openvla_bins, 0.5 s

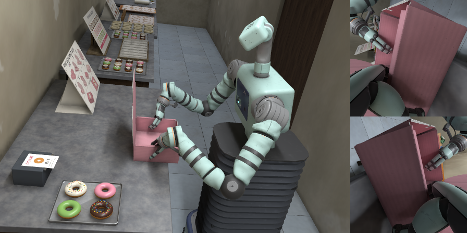R -118 44 1677, -61 72 34, 6 48 -88, 28, tips 13 19 105, 18 59 105, 4 60 105. L -103 163 1458, -61 72 34, 7 48 -87, 28, tips 13 -19 104, 18 -59 105, 3 -60 105. Base. Camera 1676, 13 -87 -47

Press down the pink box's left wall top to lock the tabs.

120 129 126 128 127 128 46 128 134 128 128 121 128 128 122 128 121 132 128 128 128 128 63 128 125 128 128 132 128 128 132 128 128 128 128
